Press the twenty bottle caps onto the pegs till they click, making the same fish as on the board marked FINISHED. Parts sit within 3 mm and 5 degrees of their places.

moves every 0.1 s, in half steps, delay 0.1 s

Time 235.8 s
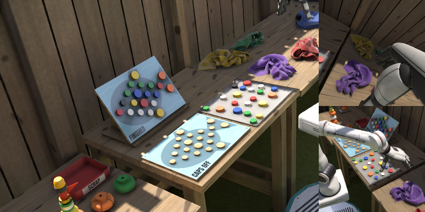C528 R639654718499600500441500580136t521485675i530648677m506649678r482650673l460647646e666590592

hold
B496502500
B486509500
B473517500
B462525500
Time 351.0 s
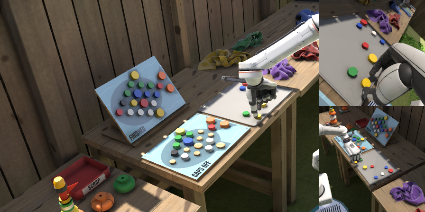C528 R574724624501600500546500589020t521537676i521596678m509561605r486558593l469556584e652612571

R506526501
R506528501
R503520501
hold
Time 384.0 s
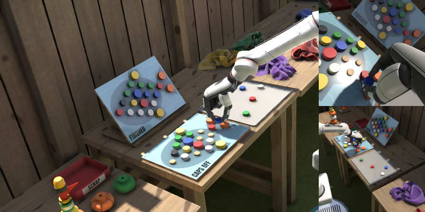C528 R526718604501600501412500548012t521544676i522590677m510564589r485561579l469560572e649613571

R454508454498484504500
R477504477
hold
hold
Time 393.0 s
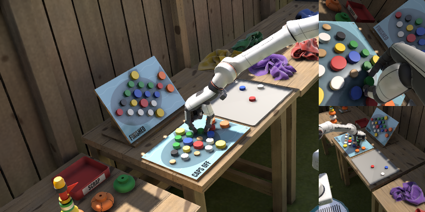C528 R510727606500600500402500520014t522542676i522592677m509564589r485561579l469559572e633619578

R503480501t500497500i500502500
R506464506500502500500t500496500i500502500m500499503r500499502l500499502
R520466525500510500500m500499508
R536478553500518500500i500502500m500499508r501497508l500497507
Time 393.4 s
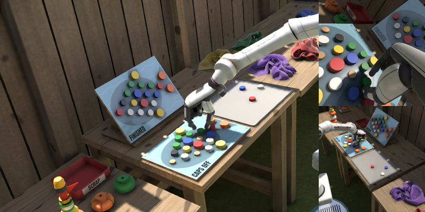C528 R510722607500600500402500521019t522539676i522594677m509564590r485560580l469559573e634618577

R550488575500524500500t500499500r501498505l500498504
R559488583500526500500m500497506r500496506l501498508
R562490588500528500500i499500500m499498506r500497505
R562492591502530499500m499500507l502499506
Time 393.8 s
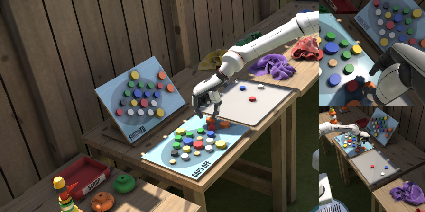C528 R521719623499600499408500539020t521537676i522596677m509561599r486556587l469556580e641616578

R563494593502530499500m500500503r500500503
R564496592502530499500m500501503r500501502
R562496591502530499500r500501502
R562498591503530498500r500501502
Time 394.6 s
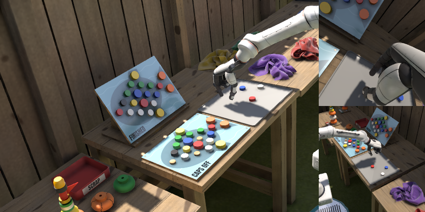C528 R549719664499600499436500577020t521537676i521596678m509561605r486556593l470555585e648614583

R562506591503530498500
R563508590503530498500
R560510590502528499500
R559514588502528499500
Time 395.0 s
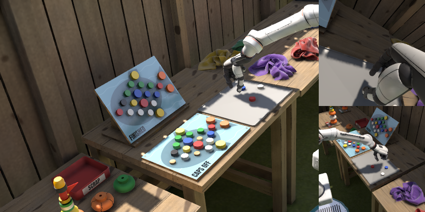C528 R560721681499600499452500588020t521537676i521596678m509561605r486556593l470555585e648615587

R549514573503524498500
R537514552503518498500
R521506527503510498500
R508502509
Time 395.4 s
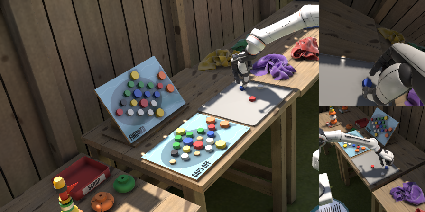C528 R570724696500600499467501594020t521537676i521596678m509561605r486556593l470555585e646618594

hold
hold
hold
hold
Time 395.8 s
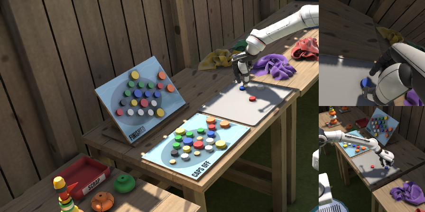C528 R570724696500600500467500594020t521537676i521596678m509561605r486556593l470555585e646618594

R501498497
hold
hold
hold
R502510499
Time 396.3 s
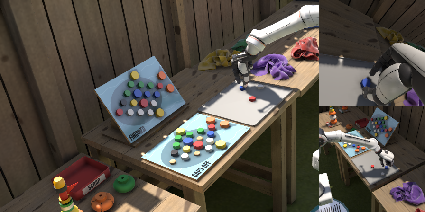C528 R569724696500600500467500594020t521537676i521596678m509561605r486556593l470555585e646618594

R502524499
R502526499
R502516499
R502506499
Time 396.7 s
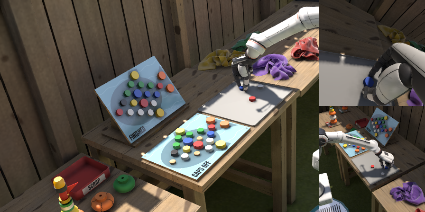C528 R569729696500600500466500594020t521537676i521596678m509561605r486556593l470555585e645618595

hold
Ri500501500
Rt500505499i500496499m500500499r500501499l500501499
Rt501510498i501491498m500500495r500500496l501500496
R502500499t501512498i502489498
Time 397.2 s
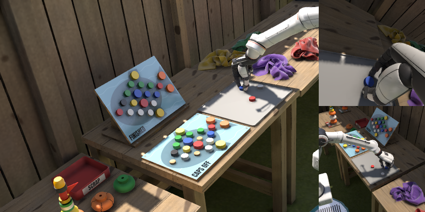C528 R569729696500600500467500594019t521538676i522595677m509561604r486557593l470556584e645619595

R501498502i501492499m500500495r500500496l501501496
Rt500508498m500500495r500500496l501501496
Rt500506499r500500496
Rt500502500i500497500m500500496r499501496l500501497
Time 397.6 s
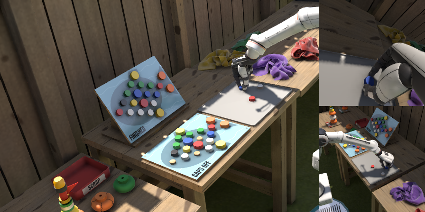C528 R569729696500600500467500594010t522544675i522591677m509561596r487556587l471556578e644619595

Rt500501500i500498500m500500496r499501496l500500497
Rm500501497l500501497
R503494498t500504499i500497499m500502498r500502498l500501498
R503480498
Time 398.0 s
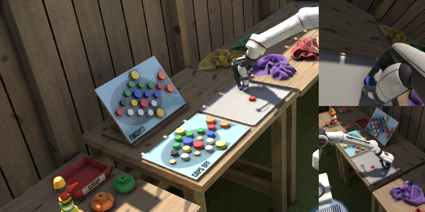C528 R569729696500600500467500594012t522543676i522591677m509562593r486557583l470557575e645619595

R498464494r500502499
R485462474500492500500t501503500r499502500
R469472446500484500500
R458480424500480500500
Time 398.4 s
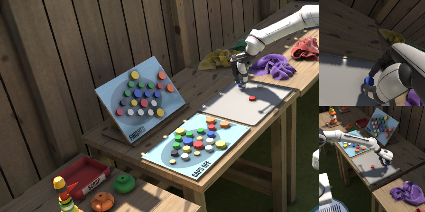C528 R567723692500600500463500593012t522543676i522591677m509563592r486560582l469558575e646617593

R450480411498476501500
R446484406498476501500t500505499i500496499r500500499
R445486407498474501500t500506499i500494499m500500499r500501498l500501499
R445490404498474501500t500507498i501493498m500500498l500501498
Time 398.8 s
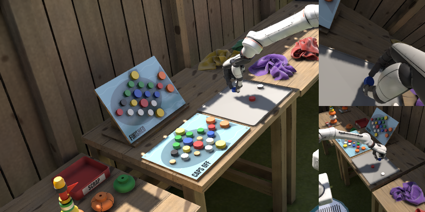C528 R556719673500600501448499585012t522543676i522591677m509563592r486560582l469558575e649615585

R445490404498474501500t500508498i501492498r500501498
R445492404497474499500t501509498i502491498m500501498
R445492407497474499500t501510498i501491498
R445494407497474502500i501490498r500501499
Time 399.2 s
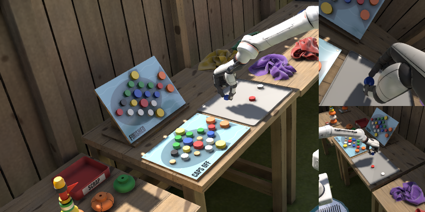C528 R544717653501600501432500574011t522544676i522590677m509564590r486561580l469559573e649614580

R446496406497474502500t501511497i501489497
R445498404498474501500
R443498405498474501500
R443500405497474502500
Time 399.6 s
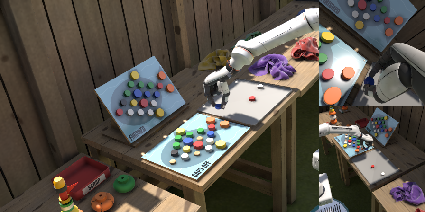C528 R531717633501600502420500559011t522545676i522590677m509564589r486561580l469559573e648613577

R445500404497476502500
R446502406497476502500
R445502407498474501500
R445506407498474501500
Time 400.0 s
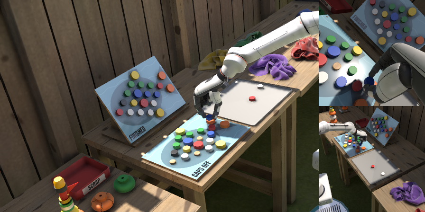C528 R519717613500600501410500543011t522545676i522590677m509564589r486561580l469559573e644614575

R448506409497476502500
R456508424497478502500
R466506443497484502500
R483504471497492502500
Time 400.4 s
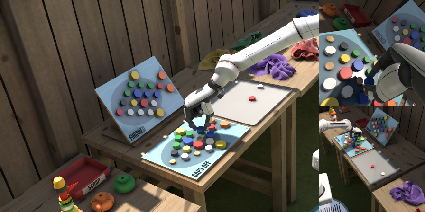C528 R509719595501600501404500528011t522545676i522590677m509564589r486561580l469559573e637617573

R496500491
hold
Rt500507498i501492498
Rt500504499i501495499
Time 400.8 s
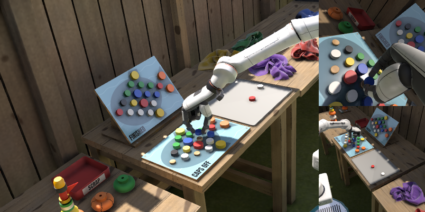C528 R507719593500600500403500525011t522544676i522590677m509564589r486561580l469559573e635617573

Rm500499501r500499501l501500501
Rm500499502
Rm500499503r500499502l501499502
R503498501
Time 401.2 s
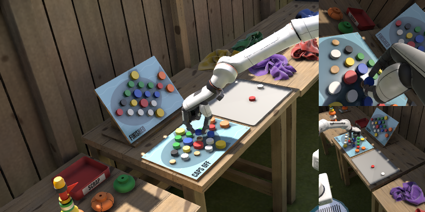C528 R507719593500600500403500526012t522544676i522590678m509563590r486560581l469559573e635617573

hold
hold
R502514499
R502532499
R502538499
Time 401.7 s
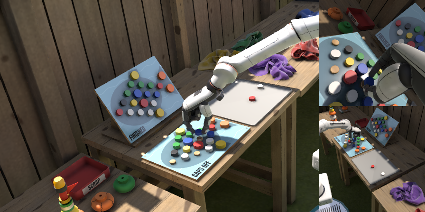C528 R507720593500600500403500526011t522544676i522590678m509563592r486560582l469558574e635617573

R502526499
R503514501i500495499
R503504501
Rt500506499
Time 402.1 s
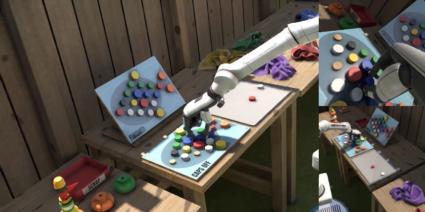C528 R507727593500600500403500526012t522543676i522590678m510563592r486560582l469558574e633618574

Rt500507499i501493499m500500499r499500499l500500499
Rt500506499i501495499
R503500501t500502500i500498500r500500499l500501500
R503498501t500499500i500501500m500500501r501500501l500500501
Rt500498500i500502500
Rt500498500i500502500
Rt500497500i500503500l501500500
R503494501t500497500
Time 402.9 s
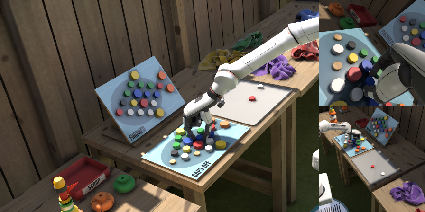C528 R507727593500600500403500526014t521542677i522592678m510563592r486560582l469558575e633618574

R503478501t500496500
R505464504t501498500i500501500
R521468524500508500500t500498500m500500503r500498504l500499502
R541480547500514500500i499501500m499501506r499498507
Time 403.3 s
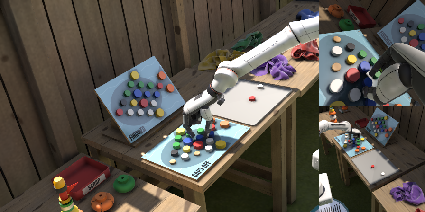C528 R508722593500600500403500526019t522538677i522594678m510563592r487560583l469558575e636617573

R558488567500520500500m499499506r499499505l501496505
R567488578500524500500i500501500m500500504r499501505l502497505
R570490583502526499500m500500503r500500503
R572492584502526499500m500500503r500500503l501500503
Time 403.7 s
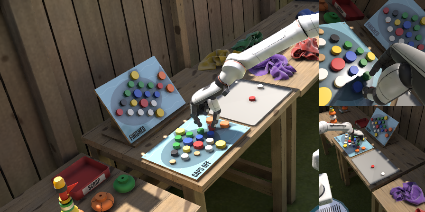C528 R518720606499600499408499539020t521537677i521596678m509562598r486558589l470555579e643615574

R572494584502526499500m500500503r500499502l500500502
R571494584502526499500m500500503r500499502l500500502
R570496583501526497500m500500503r500499502l500501502
R570498583502526496500m500500503
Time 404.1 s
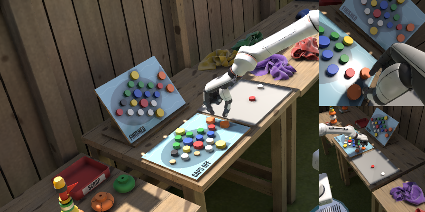C528 R535719626499600499419499558021t521537677i522596678m509562602r486558593l470554583e653612574

R571498584503526498500m500500503
R571498584502526499500
R571498584502526499500l500500501
R572500584501526497500
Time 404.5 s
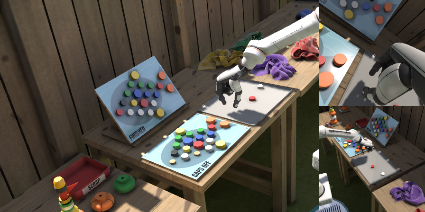C528 R550719644499600499431500573021t521537677i522596678m509562605r486557594l470555584e657612574

R572500584502526496500
R572502584503524498500
R570504583502524499500
R571504584502526499500
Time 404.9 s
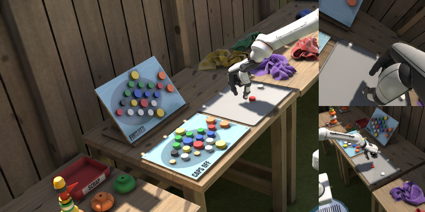C528 R563719659499600499444500583021t521537677i522596678m509562605r486557594l470555585e658612575

R569504584503526498500
R570506583503526498500
R570510583503526498500
R569512581503526498500
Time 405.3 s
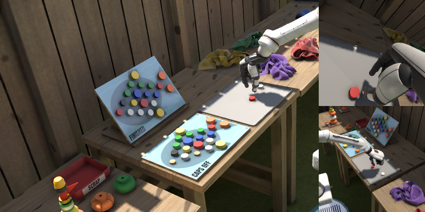C528 R578721677499600499461501592021t521537677i522596678m509562605r486557594l470555585e658612579

R556512568502522499500
R541512550502516499500
R522506526
hold
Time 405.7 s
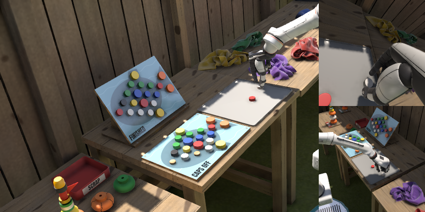C528 R590724692499600499476501597021t521537677i522596678m509562605r486557594l470555585e656613585

R503498501
hold
R502502499
R500512500
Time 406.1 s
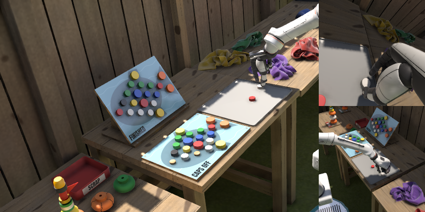C528 R591724693500600500476500597021t521537677i522596678m509562605r486557594l470555585e656613585

R500524500
R502524499
R502516499
R502508499
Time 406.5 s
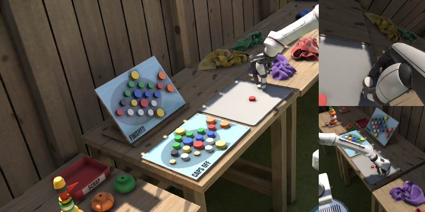C528 R591728693500600500476500597021t521537677i522596678m509562605r486557594l470555585e655614587

hold
R502502499i499500500
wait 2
R502500499t501503500i500497500
R502498499t500505500i500495500
hold
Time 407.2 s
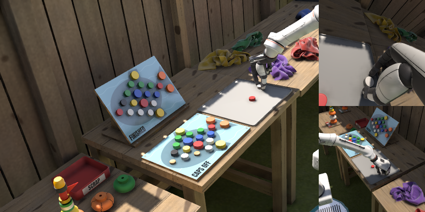C528 R591729693500600500476500597019t521538677i521596678m509562605r486557594l470555585e654614587

Rt500505500i500494500
Rt500504499i500495499m499500499r500500499l501500499
Rt501509498i501490498m500500496r500500496l501501496
Rt501512497i502488497m500499495
